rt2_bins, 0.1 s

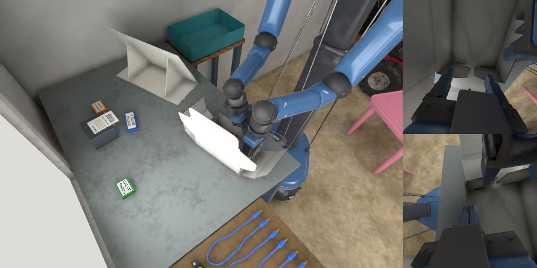R 469 19 912, -6 48 -87, 99 13 1, 7. L 545 90 940, 4 1 -100, -100 -8 -4, 75. Base. Camera 1009 318 1720, -39 -44 -81, -74 67 0

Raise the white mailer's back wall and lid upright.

0 128 128 129 127 127 126 196 128 127 126 128 128 128 75 128 128 128
